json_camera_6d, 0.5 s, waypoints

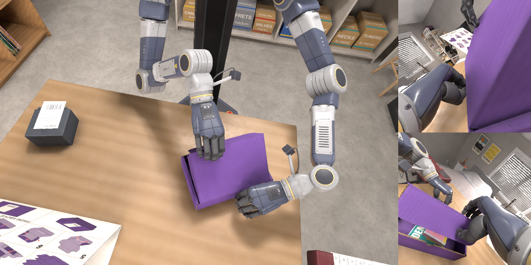R 40 45 615, 3 75 66, 25 63 -73, 40, tips 14 19 124, 21 73 125, 4 74 125, -12 73 121, -27 72 109. L 123 205 665, -53 45 72, 80 -1 60, 0, tips 13 -45 119, 23 -47 124, 4 -49 124, -13 -51 122, -28 -53 109. Base. Camera 1475, 5 -50 -86
{"right": {"position": [0.040, 0.045, 0.615], "rotation": [0.968, -0.187, 0.169, 0.250, 0.634, -0.732], "gripper": 0.040, "thumb": [0.014, 0.019, 0.124], "index": [0.021, 0.073, 0.125], "middle": [0.004, 0.074, 0.125], "ring": [-0.012, 0.073, 0.121], "little": [-0.027, 0.072, 0.109]}, "left": {"position": [0.123, 0.205, 0.665], "rotation": [-0.284, -0.891, 0.354, 0.798, -0.015, 0.603], "gripper": 0.000, "thumb": [0.013, -0.045, 0.119], "index": [0.023, -0.047, 0.124], "middle": [0.004, -0.049, 0.124], "ring": [-0.013, -0.051, 0.122], "little": [-0.028, -0.053, 0.109]}, "base": [0.000, 0.000, 0.000]}

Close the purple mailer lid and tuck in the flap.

{"right": {"position": [0.040, 0.049, 0.619], "rotation": [0.963, -0.201, 0.179, 0.266, 0.617, -0.741], "gripper": 0.023, "thumb": [0.015, 0.026, 0.123], "index": [0.021, 0.071, 0.124], "middle": [0.004, 0.070, 0.124], "ring": [-0.012, 0.073, 0.122], "little": [-0.027, 0.070, 0.109]}, "left": {"position": [0.101, 0.208, 0.662], "rotation": [-0.293, -0.886, 0.359, 0.797, -0.019, 0.604], "gripper": 0.000, "thumb": [0.016, -0.054, 0.115], "index": [0.021, -0.040, 0.120], "middle": [0.004, -0.044, 0.122], "ring": [-0.013, -0.051, 0.122], "little": [-0.027, -0.053, 0.109]}, "base": [0.000, 0.000, 0.000]}
